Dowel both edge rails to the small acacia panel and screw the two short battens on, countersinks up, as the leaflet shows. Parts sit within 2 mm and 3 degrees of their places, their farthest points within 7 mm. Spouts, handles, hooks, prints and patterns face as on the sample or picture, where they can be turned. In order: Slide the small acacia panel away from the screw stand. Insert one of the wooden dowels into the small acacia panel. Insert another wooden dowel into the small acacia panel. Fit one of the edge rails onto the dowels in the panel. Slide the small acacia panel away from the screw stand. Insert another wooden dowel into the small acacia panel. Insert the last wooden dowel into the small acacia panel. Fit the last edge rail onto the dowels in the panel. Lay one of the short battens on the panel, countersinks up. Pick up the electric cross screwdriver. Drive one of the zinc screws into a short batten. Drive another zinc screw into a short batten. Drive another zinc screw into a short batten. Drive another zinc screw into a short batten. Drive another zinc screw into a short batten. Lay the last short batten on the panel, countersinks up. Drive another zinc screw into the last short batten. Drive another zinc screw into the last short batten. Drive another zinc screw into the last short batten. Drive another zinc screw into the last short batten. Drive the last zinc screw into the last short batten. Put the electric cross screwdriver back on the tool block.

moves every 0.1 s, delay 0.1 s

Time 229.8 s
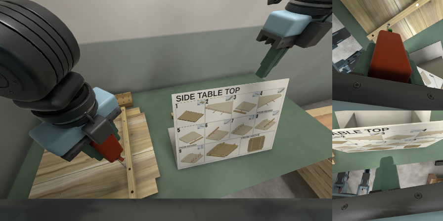C550 R562546319500600500594500534000e620514274 L467567281500600501550500586042e390502277 E500550

L500499500
L502501500
L505505501
L506509502
L504512501
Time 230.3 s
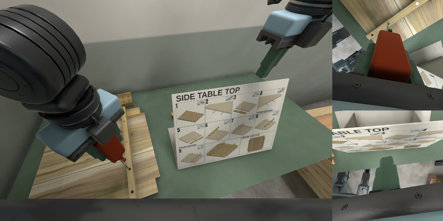C550 R562546319500600500594500534000e620514274 L469569281500600501550499586042e392503278 E500550

L501514500499500500500
L499516500
L500515500
L500512500
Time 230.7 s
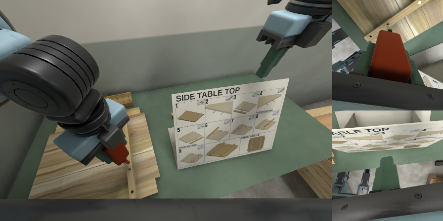C550 R562546319500600500594500534000e620514274 L469576281500600500550500586042e393505281 E500550

L500508500
L500507500
L500508500
hold
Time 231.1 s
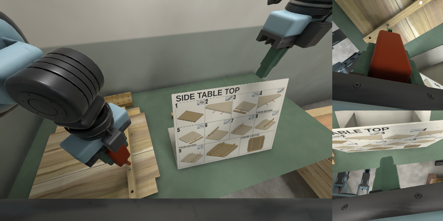C550 R562546319500600500594500534000e620514274 L469578282500600500550500586042e393507283 E500550

hold
L499509500
hold
hold
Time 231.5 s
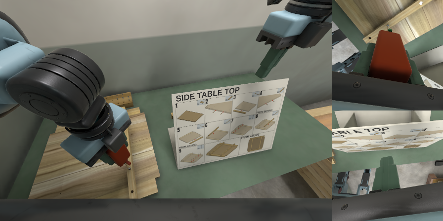C550 R562546319500600500594500534000e620514274 L469579282499600500550500587042e394507283 E500550

L500509500
L500510500
hold
hold
